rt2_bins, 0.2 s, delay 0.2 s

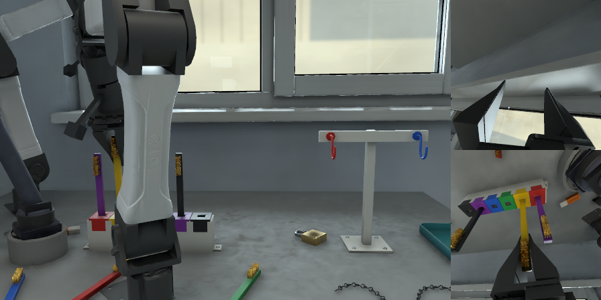R 135 -68 170, 32 24 -92, -70 71 -6, 11. L 310 292 292, 52 -2 -85, -8 99 -7, 75. Camera -196 -756 308, 65 74 -16, 75 -66 -1

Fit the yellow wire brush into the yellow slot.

0 128 127 116 130 127 128 252 128 128 128 128 128 128 0
